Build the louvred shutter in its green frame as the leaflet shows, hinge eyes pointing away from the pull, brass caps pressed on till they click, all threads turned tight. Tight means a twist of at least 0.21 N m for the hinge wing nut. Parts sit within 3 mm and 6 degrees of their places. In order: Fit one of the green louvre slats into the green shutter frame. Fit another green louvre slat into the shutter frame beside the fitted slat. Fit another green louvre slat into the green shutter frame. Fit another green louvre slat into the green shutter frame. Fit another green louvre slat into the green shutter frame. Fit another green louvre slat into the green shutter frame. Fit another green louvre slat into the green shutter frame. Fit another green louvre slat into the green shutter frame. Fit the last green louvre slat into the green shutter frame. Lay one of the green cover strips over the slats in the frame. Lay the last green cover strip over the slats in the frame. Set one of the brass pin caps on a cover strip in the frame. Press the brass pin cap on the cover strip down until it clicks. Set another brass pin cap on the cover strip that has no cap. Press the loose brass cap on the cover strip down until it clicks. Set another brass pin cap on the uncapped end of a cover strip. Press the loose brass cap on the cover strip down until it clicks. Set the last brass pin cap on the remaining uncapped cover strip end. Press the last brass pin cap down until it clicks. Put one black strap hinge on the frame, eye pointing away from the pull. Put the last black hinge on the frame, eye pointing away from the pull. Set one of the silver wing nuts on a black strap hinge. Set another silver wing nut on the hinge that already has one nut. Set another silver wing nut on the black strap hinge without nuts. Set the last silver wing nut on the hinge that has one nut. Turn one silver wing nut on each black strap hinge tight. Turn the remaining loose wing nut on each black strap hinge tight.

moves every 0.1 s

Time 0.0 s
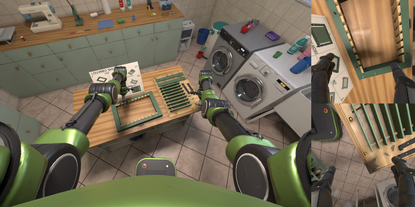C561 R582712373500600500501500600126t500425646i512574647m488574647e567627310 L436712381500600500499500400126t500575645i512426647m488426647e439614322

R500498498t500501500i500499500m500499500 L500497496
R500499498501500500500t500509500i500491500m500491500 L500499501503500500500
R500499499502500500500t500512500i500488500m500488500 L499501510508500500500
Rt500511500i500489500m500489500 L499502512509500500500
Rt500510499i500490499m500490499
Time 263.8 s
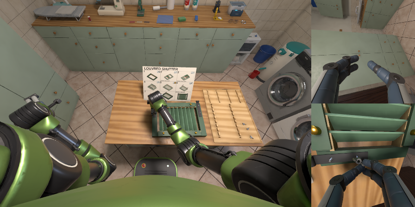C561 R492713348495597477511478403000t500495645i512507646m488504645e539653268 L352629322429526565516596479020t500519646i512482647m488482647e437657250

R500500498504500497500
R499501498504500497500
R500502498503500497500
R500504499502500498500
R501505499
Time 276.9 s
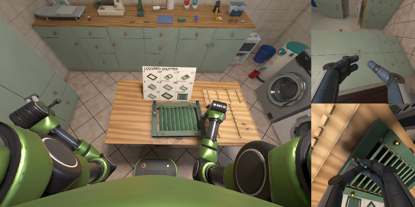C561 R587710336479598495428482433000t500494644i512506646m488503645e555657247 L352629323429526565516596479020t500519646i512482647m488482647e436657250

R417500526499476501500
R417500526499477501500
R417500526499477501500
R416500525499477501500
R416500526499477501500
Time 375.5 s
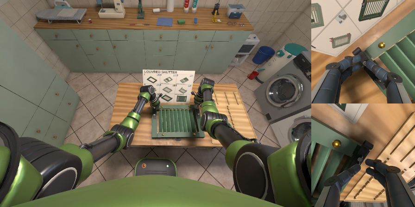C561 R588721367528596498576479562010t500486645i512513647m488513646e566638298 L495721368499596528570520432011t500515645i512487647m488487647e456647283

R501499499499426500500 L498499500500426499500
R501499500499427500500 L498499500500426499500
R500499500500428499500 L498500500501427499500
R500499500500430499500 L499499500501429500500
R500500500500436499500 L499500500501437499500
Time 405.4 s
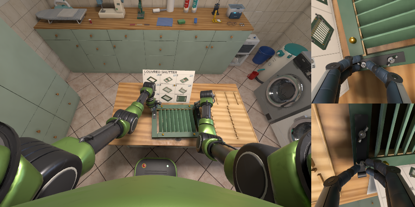C561 R587726369479596517402480491011t500485645i512514647m488513646e561651275 L495726366526596512468520408011t500515645i512487647m488486646e461637299

R499499498500523500500 L497499499501523500500
R499499499500523500500 L497499499500524500500
R499499499500524500500 L498499499500524500500
R499499498500524500500 L498499499500524501500
R499499498500524500500t500501500 L498499499501524501500t500500499
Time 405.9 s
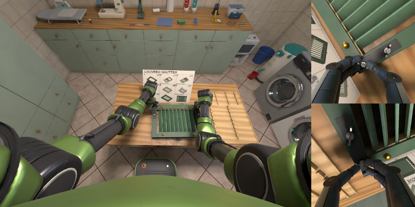C561 R587726369486596524405480525011t500485645i512514647m488513646e561650277 L495726366528596503437521425011t500515646i512487647m488486646e464633303

R499499498500523500500 L498499499501524500500
R499499498500523500500 L498499499500524500500
R499499498499524500500 L498499499500523500500
R499499498499524500500 L498499499500523500500
R499499498499524500500 L498498499500524500500
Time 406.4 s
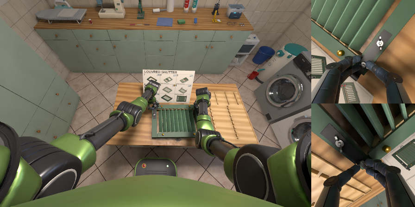C561 R588726369495596527420480557011t500485646i512514647m488513646e560649280 L494726365527596493415521452011t500514645i512487647m488486646e466630306

R499499498500523500500t500501500 L498498500500524500500
R499499498500523500500 L497498500501524500500m500500501
R499499498500524500500 L498498500501524500500
R499499498500524500500t500501500 L498499499501524500500
R498499499500524500500 L498498500500524500500t500501501m500501500
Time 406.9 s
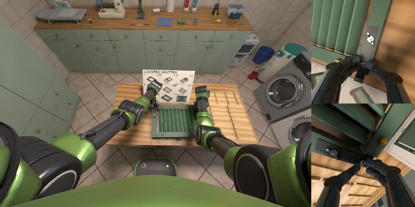C561 R588726368504596527443480579011t500485646i512514647m488513646e561647285 L494726365524596484404521482011t500514645i512487647m488486647e469628307

R498499499500523500500 L498499500500523500500
R498499499500523500500 L498499500500524500500
R499499499500524500500t500501499 L498499500501524500500
R499499498500524500500 L498499500501524500500
R499499499500524500500i500499500 L498499500501524500500
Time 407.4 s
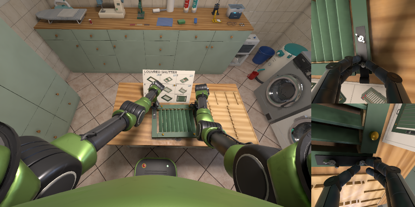C561 R588726368515596524477480595011t500485646i512514647m488513646e561644290 L493726366516596476404521520011t500515646i512487647m488486647e470629305

R499499499500524500500t500502499 L499499500500524500500m500502499
R499499499500524500500 L499499500500524500500
R499499498500523500500 L499499500501523500500
R499499498500519500500 L499499499501519499500t500500499
R499499498500514500500 L499499499501514499500m500503499
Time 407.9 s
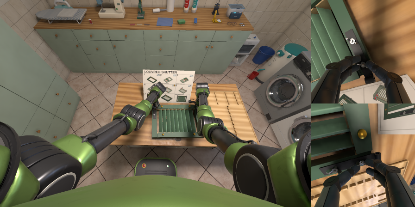C561 R588726367522596518510480597011t500485645i512513647m488513646e563641294 L493726366507596473416521550012t500515646i512487647m488485647e470632301

R499499499500510500500 L498499499500511500500t500499499
R499499499500509500500 L498499499500510500500
R499499499500509500500t500503499 L499499499500509500500
R499499499500500500500 L499499499500500500500t500498499m500504499
hold
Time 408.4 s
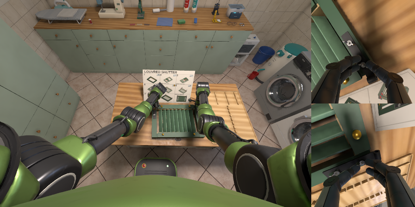C561 R588726367523596515521480596011t500485645i512513647m488513646e563640295 L493726366504596472422521559012t500516646i512487647m488486647e470633300

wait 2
Lt500497500
Rt500503499 Lm500504498
hold
R499499499500503500500 L499499498m500505498
R499499498500510500500
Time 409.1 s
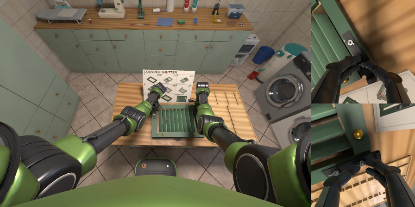C561 R588726367523596516518480596011t500485645i512513647m488513646e563640295 L493726366505596472421521557011t500515646i512487647m488486647e470633300

R499499498500517499500 Lt500498499
R499499498500522499500t500504499
R499499498500523499500
R499499498500519500500
R499499499500514500500t500504499
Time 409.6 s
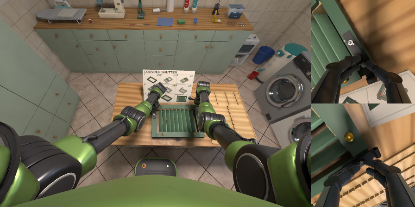C561 R588726367527596509541480589011t500485646i512514647m488513646e564638298 L493726366505596472420521557011t500515646i512487647m488486646e470633300

R499499499500497500500 L499499498500500500500
Lm500505499
hold
hold
hold
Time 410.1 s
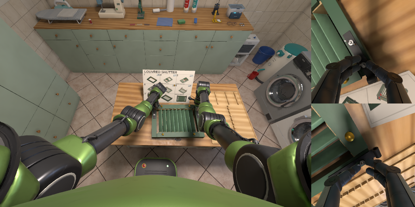C561 R587726367526596510540480589010t500486646i512514647m488513646e564638298 L493726366505596472420521556011t500515646i512487647m488487647e470633301

R500498499500494500500 L499498499500494500500
R500496499501487499500t500499499i500503500m500504500 L499496498500488500500t500501499i500496500m500499499
R500487498507482498500t500488499i500513499m500513500 L499486498500481500500t500511499i500487500m500489499
R499478497513480497500t500476499i500525499m500520500 L499475496501477500500t500522498i500480500m500478499
R499470484517483496500t500473499i500524499m500521500 L499467486501481500500t500528498i500479500m500473499
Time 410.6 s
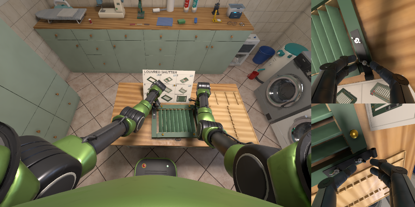C561 R588722367525594524520471593039t500471645i512529646m488527647e562644288 L493721365511596474409520537038t500529645i512473647m488474646e469633299

R498467469519488495500t500484500i500515500 L498466470500489500500t500517500m500482501
R498466457520493494500i500505500 L498466458t500506501m500492501
R498468448518496494500t500500501 L498468449502501498500
R498471442514497495500 L498472443505504496500t500498501
R498477446509498496500 L497478447507505496500
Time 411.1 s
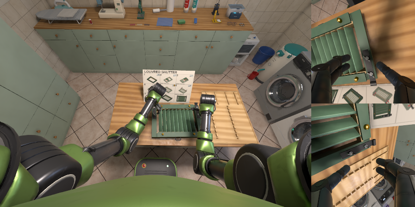C561 R587709351527584548509448585060t500461645i512538646m488537646e556657255 L493709350514596478408521533060t500540645i512463647m488462647e461648279

R498483457505499497500 L497484457507505496500
R499490474 L498491473505504497500
R499496488501500499500 L499496487
hold
R500500499
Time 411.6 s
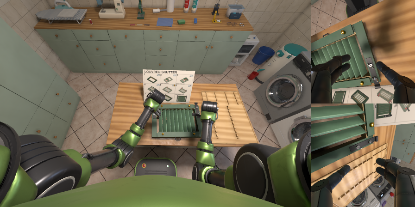C561 R587705340529580552506444583059t500461645i512538646m488537646e553657242 L493705339517597484411522539060t500539646i512462647m488462647e456654266

hold
hold
hold
hold
R499500499 L499500499
